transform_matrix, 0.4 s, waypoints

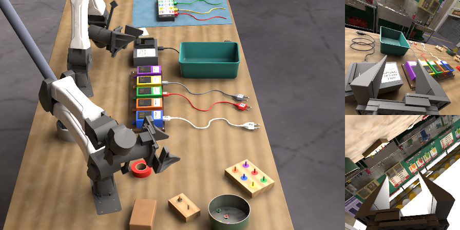R 254 -329 953, 96 24 -11, -19 92 35, 75. L 294 388 949, 81 -57 -14, -55 -82 15, 75. Camera -19 -1559 1950, 18 80 -57, 97 -24 -2
right matrix: -0.186 -0.188 0.964 0.254 0.320 0.916 0.240 -0.329 -0.929 0.353 -0.110 0.953; gripper: 0.075
left matrix: 0.203 -0.547 0.812 0.294 0.049 -0.823 -0.566 0.388 0.978 0.155 -0.140 0.949; gripper: 0.075

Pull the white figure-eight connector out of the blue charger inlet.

right matrix: -0.237 -0.166 0.957 0.256 0.302 0.924 0.235 -0.318 -0.923 0.345 -0.169 0.947; gripper: 0.063
